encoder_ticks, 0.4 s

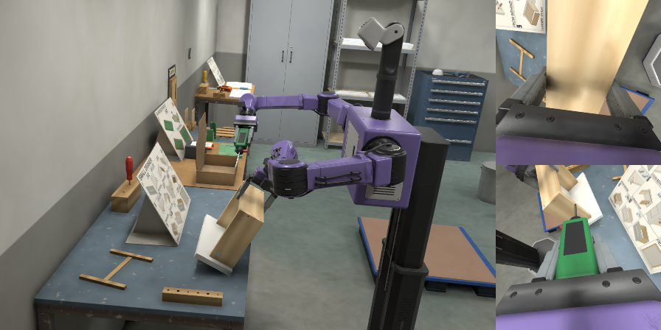R joints 101 79 75 88 116 92 -108, 502 -347 315, 7 77 -63, 99 -13 -5, 46. L joints 85 24 83 118 21 105 -26, 443 5 207, 46 0 -89, -89 -1 -46, 90. Torso joints 826. Base. Camera 436 1530 878, 2 -94 -33, -100 -4 7
3193,2950,2906,3047,3362,3095,819,46,3012,2325,2988,3393,2282,3244,1757,90,826,0,0,2048

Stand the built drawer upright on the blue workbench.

3316,2934,2929,3101,3143,3196,996,36,3030,2250,2797,3483,1947,3339,1944,79,826,0,0,2048
